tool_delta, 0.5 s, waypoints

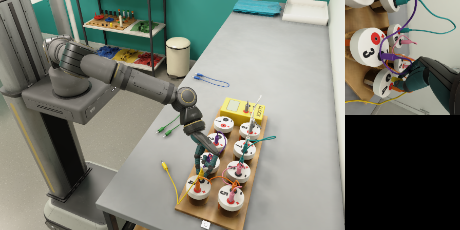R 79 622 501, -27 78 -57, 92 4 -38, 2, tips 14 30 105, 13 51 106, 6 38 54. Base. Camera 730, -1 63 78, 100 1 0

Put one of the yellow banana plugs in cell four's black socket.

R507500509500500500499t499514495i502485495m500500499 B500500500
